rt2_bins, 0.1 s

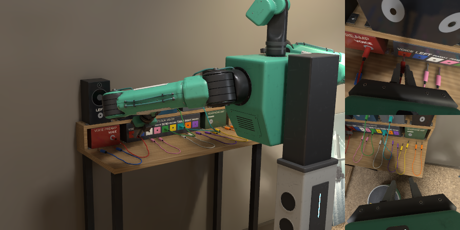R 433 -332 282, 44 16 -88, 34 -94 0, 37. L 739 186 49, 63 2 -78, 1 -100 -1, 12. Base. Camera -1108 1249 632, 80 -55 -22, -56 -83 1

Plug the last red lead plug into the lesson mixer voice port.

0 128 128 128 128 128 128 170 130 128 128 128 128 128 255 128 128 128
